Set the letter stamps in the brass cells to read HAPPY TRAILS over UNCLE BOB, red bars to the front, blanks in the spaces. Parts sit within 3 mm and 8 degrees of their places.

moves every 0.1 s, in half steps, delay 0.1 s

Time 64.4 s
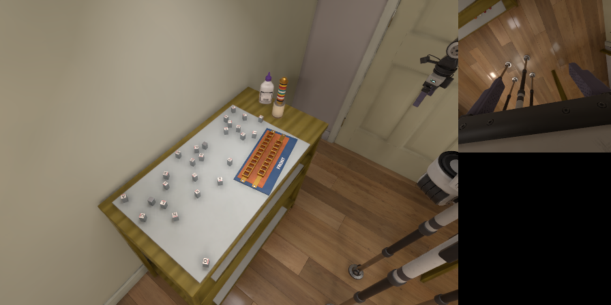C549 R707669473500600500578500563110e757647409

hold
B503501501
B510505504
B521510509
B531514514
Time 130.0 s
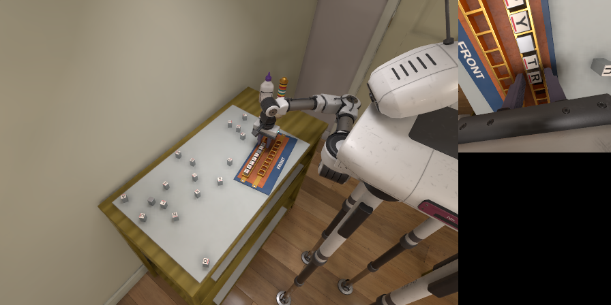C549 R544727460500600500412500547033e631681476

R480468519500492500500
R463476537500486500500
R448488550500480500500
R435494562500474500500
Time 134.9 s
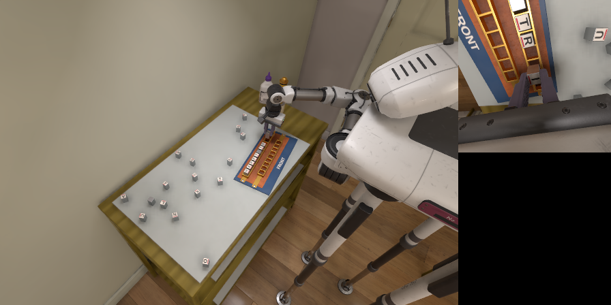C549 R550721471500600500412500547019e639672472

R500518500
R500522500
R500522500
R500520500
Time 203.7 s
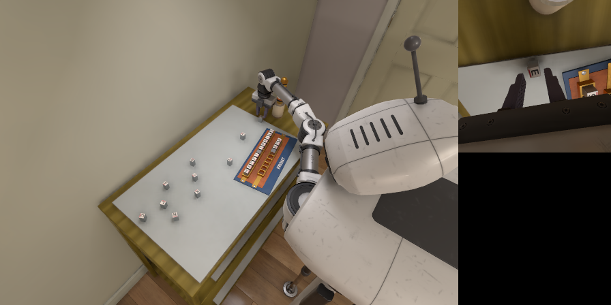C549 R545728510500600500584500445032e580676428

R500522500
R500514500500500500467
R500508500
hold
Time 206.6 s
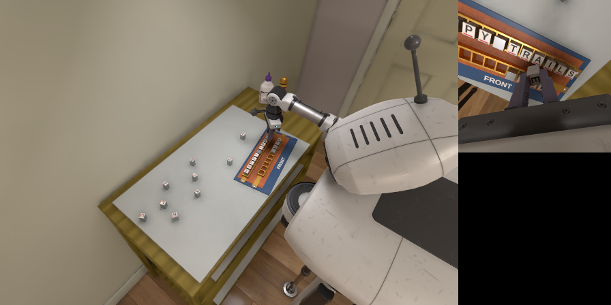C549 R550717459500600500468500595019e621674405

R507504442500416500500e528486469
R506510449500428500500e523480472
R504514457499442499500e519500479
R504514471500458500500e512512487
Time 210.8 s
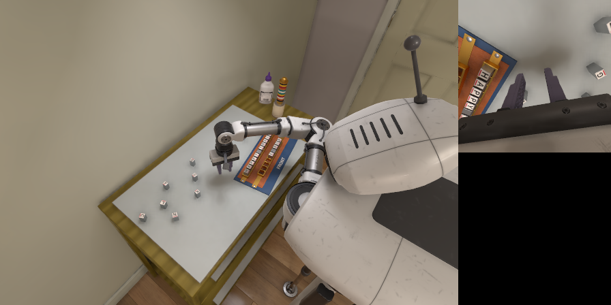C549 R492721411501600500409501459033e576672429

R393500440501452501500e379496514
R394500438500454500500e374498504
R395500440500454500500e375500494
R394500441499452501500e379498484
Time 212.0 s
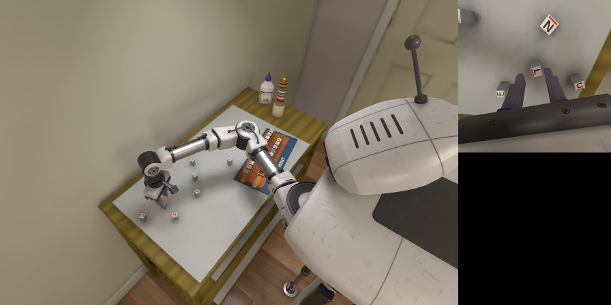C549 R437725380501600500471500404033e516673420

hold
hold
hold
R500510500
R500518500
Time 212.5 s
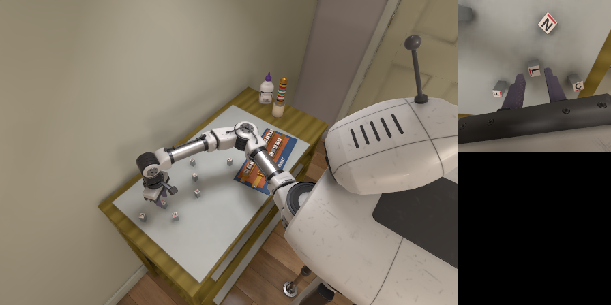C549 R437725381500600500471500404033e516674420

R500524503
R500524503
R500520500
R501514499500500500467
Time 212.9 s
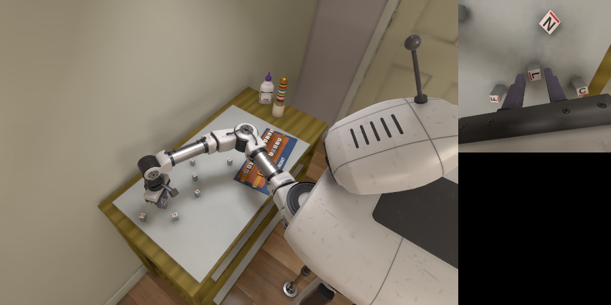C549 R437730381500600500471500404033e516677421

hold
R500502500
hold
hold
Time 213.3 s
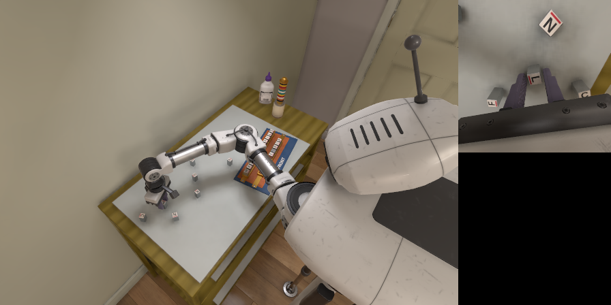C549 R437732381500600500471500404020e516677421

hold
R500498500
R500484500
R501468501500502500500e503476500
R515450508500508500500
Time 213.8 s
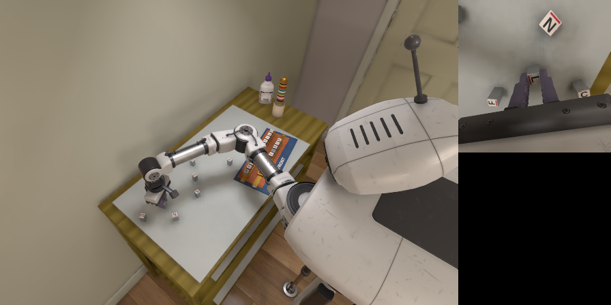C549 R437730381500600500471500404019e516677421

R532440518500514500500
R554450530500524500500
R577470540499534499500e576484529
R597486551499544499500e602490534
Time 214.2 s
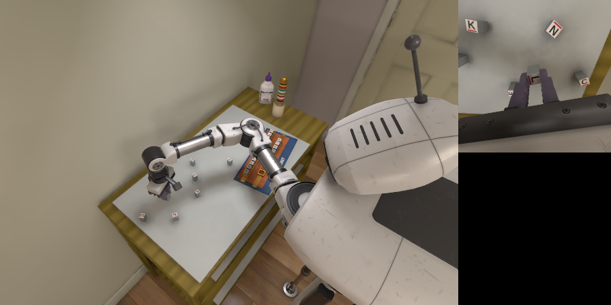C549 R443719384500600500461500408019e523671423

R609490559500550500500e620494531
R616494560500552500500e628494523
R616498560499552499500e634498514
R615500561499552499500e633502503
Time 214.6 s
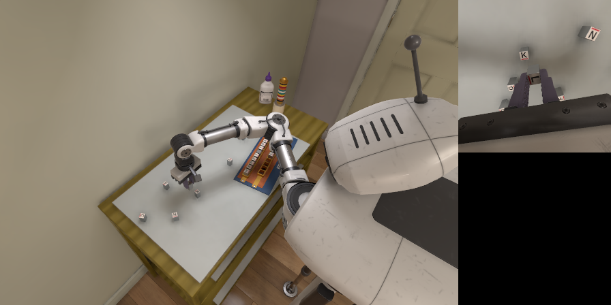C549 R466717396500600500431500427019e549669430

R615500561499554499500e637506492
R617500561499554499500e635504480
R616500563501552499500e633504470
R615500561501552499500e627502459
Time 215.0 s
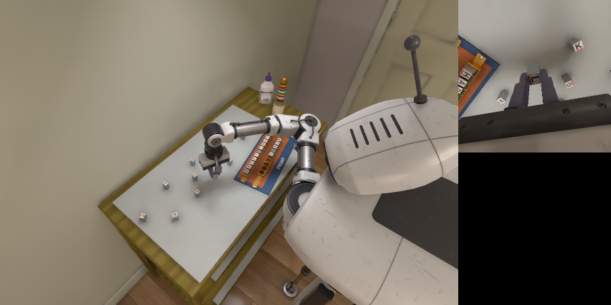C549 R491717409500600499408499460019e579670428

R615500561499552499500e622502449
R616500563499552499500
R615500561501552499500
R615502561501552499500e593508434
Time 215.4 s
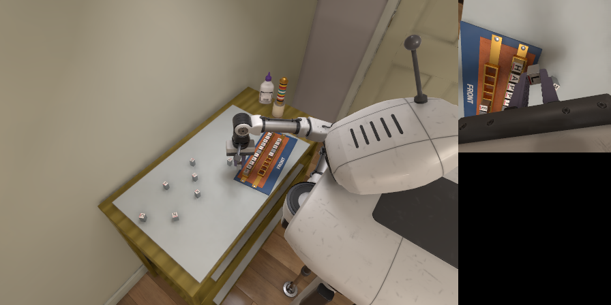C549 R520717424500600499400500504019e611672414

R613504560501552499500e580504433
R599510552500544500500e567508439
R578514542500536500500e543512456
R552516529501524499500e527506470
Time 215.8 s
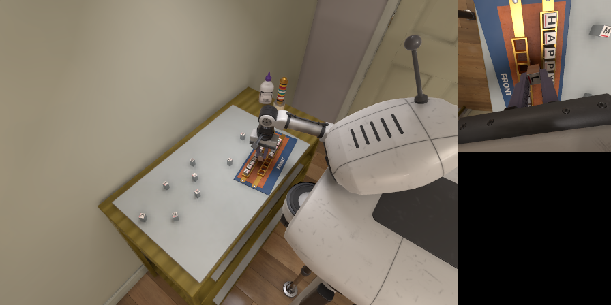C549 R543719435499600500408499538019e626675401

R532514518501514499500
R515508508500506500500
hold
R500500500
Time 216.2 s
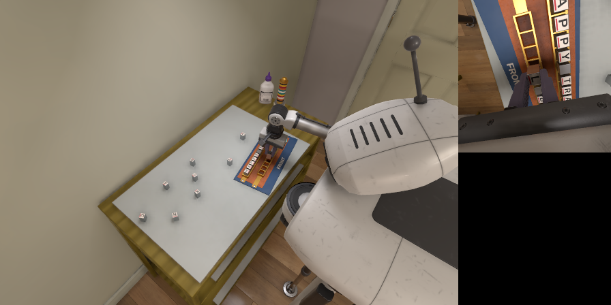C549 R549721439500600500412500547019e628675398

hold
R500500500
R500510500
R499518499
R499522499
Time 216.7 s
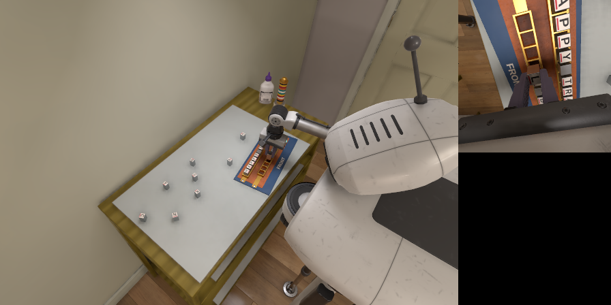C549 R549723439500600500412500547019e628676398

R500520500
R500518500
R500518500
R500516500
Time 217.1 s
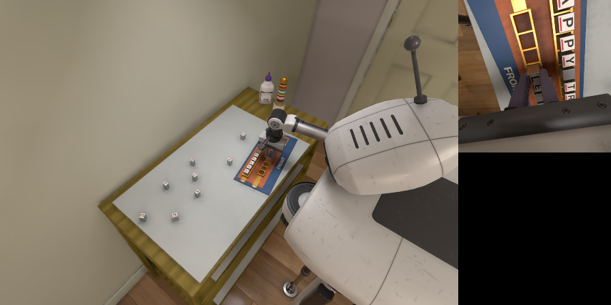C549 R549727439500600500412500547019e628679398

R500514500
R500510500
R500508500500502500514
hold
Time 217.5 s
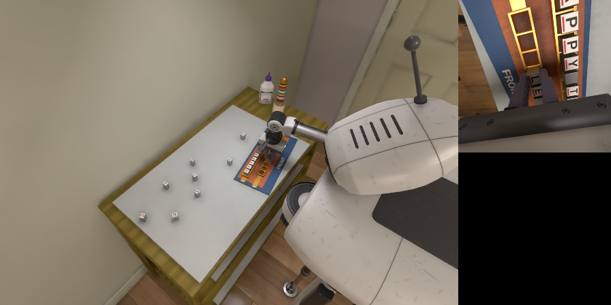C549 R549730439500600500412500547019e628680398

hold
hold
hold
hold
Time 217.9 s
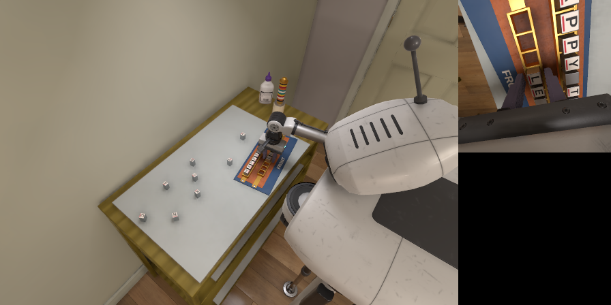C549 R549730439500600500412500548033e628681398

R500498500
R500486500
R497472497
R485464492500508500500e493472507
R470466483500518500500
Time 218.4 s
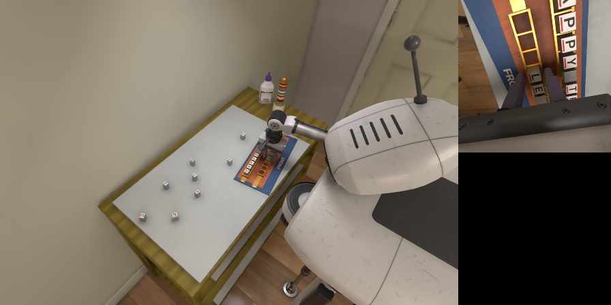C549 R548727438500600500412500548033e628679398

R449476470500532500500
R429486459500544500500
R409492449500556500500e441470552
R397496441499564499500e426464560
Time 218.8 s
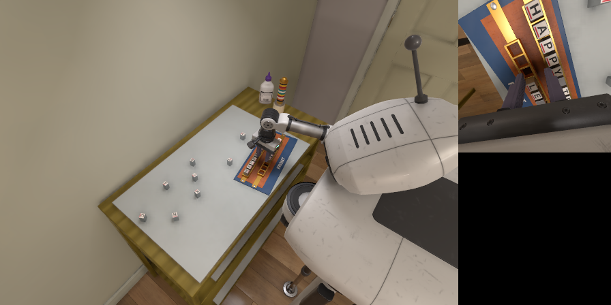C549 R535721431500600500429500570033e619672407

R392498437499568499500e414464562
R390500437499570501500e404466558
R391500438500570503500e396466551
R392500437499568501500e389464545
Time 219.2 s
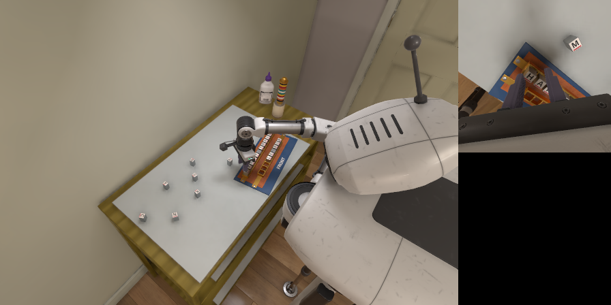C549 R512721418501600500472500596033e598664420

R390500437499568501500
R390500437500570500500
R392500437500570500500e372468518
R391500438500570503500e374468507
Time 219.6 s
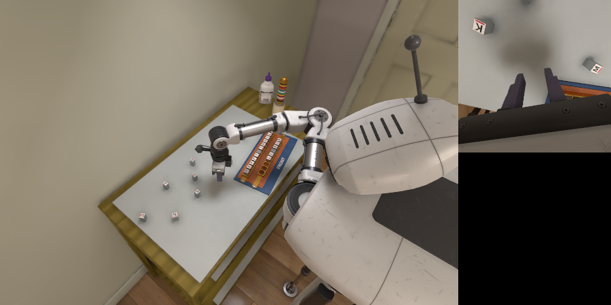C549 R488721404501600500522500597033e570656427

R391500438500568503500e377474498
R391500438499568501500e371480487
R391500438499570501500e372508486
R391500438501570501500e376522482
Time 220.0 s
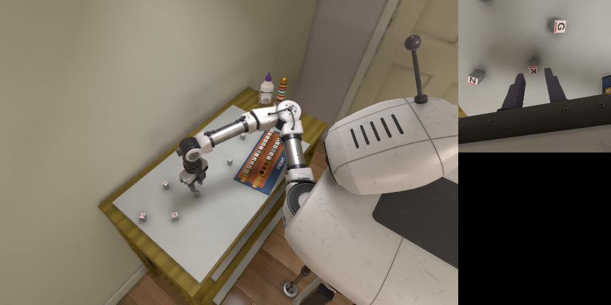C549 R464721391501600500567500574033e542653425

R391500438501568501500e380510469
R391500438499568501500e386496456
R391502438499568501500e391496447
R394504441501566501500e397500441
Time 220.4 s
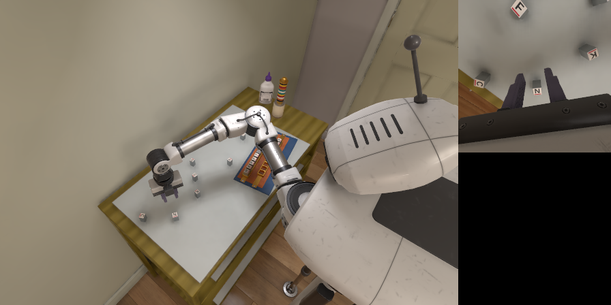C549 R443721379501600500593499537033e523654419

R407510450501558501500e413506444
R426514459500548503500e434508453
R449516473500534503500
R470514486499520501500
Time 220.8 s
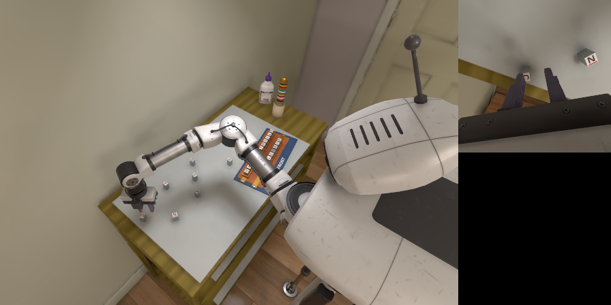C549 R422723367501600500600499491033e501656405

R486508495
R494504500501502501500
hold
R501500501500500500500
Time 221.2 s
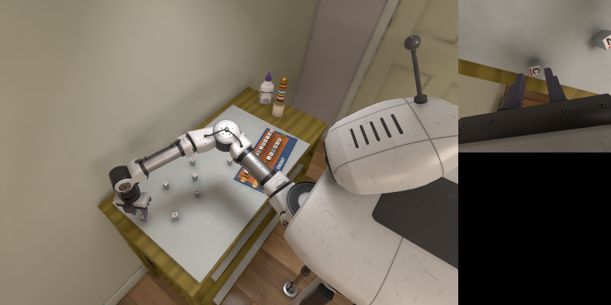C549 R419725366500600500599500485033e499657404

R501500501
R500510500
R501520499
R501526499
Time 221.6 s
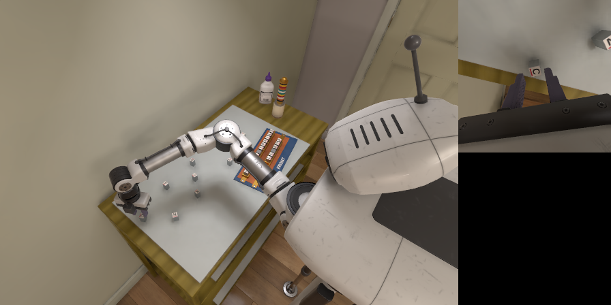C549 R419726366500600500599500485033e499657404

R500526500
R500520500
R500514500500500500467
R500508500
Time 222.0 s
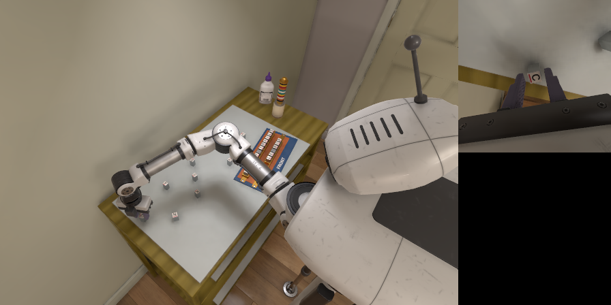C549 R419731366500600500599500485033e498661405

hold
hold
hold
hold
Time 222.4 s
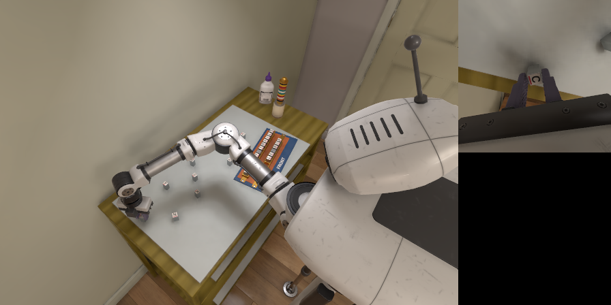C549 R419732366500600500599500485020e498661405

R500496500
R500484500
R501468501500498500500e507478498
R513450506500492500500e517470505
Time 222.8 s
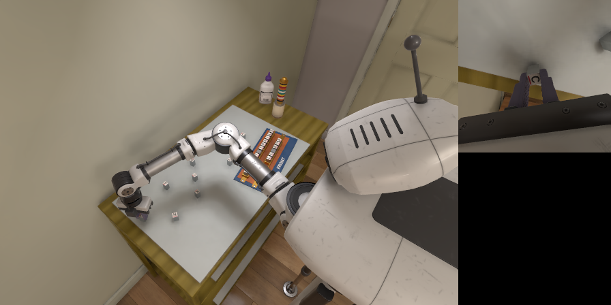C549 R419730366500600500599500485019e499659405

R529438516500482500500e532466516
R552450529500468500500e551474533
R570470539500456500500e567482545
R589484548500444500500e584490553
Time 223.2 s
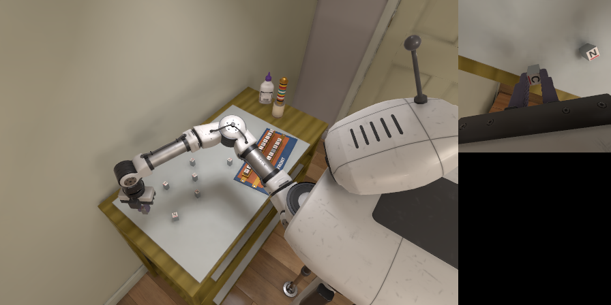C549 R427719370500600500600500504019e509653411

R602490555499436499500e597500556
R607496557500432497500e606506553
R607498557501432499500e611510547
R607500557501432499500e615514540
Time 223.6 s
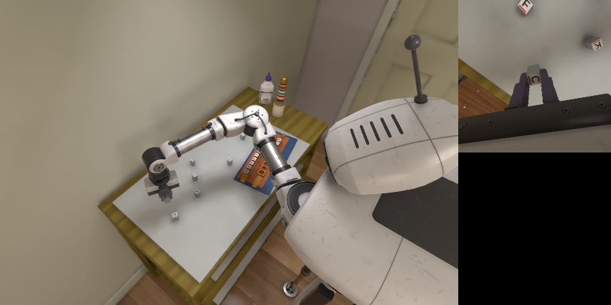C549 R446717380499600500590501544019e526653420

R606500559500432497500e616518533
R607500560500432497500e620526526
R607500560499432499500e624528516
R607502557500432500500e623528504
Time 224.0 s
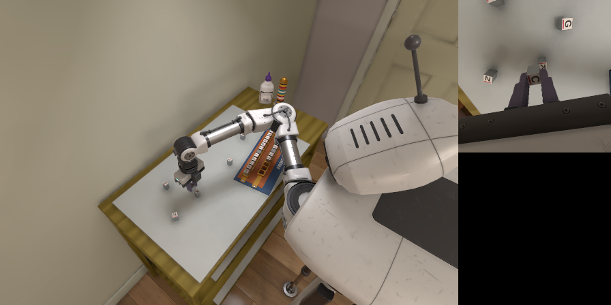C549 R469717392500600500557500582019e552657428

R607502557501432499500e627532497
R606500559501432499500e625536487
R606500559500432497500e624536477
R607502560500430497500e619540468
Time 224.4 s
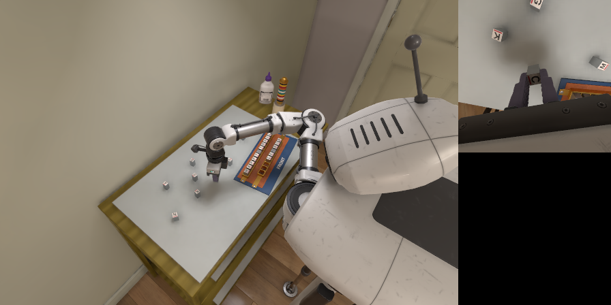C549 R496717406500600500503500600019e586666425

R607500560500432500500e614544458
R606500559500432500500e611540450
R606500559501432499500e601512440
R606504559501432499500e597500432
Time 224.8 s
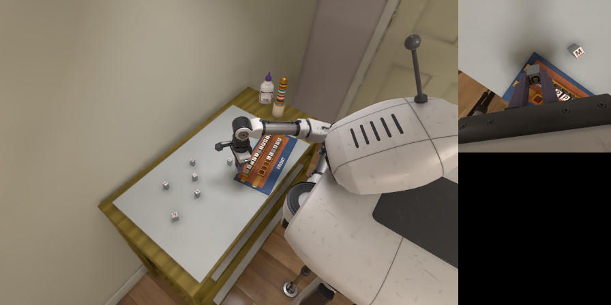C549 R519717419499600500453500588019e610673414

R605506558501434499500e582510434
R593510550501442499500e568498437
R574514541501452499500e550490448
R548514528500466500500e530500468
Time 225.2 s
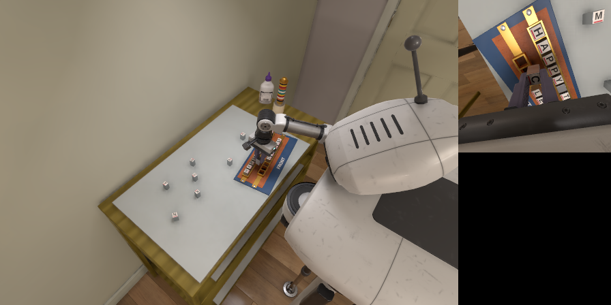C549 R538718429500600500422500562019e623673403

R529514516500480500500
R513508509500490500500
hold
R500500500
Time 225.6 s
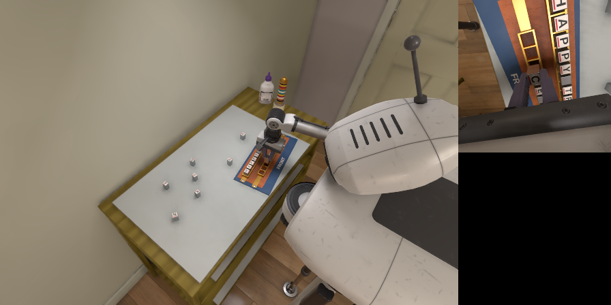C549 R546721433500600500412500547019e628675398

hold
hold
R500508500
R500518500
R499522499
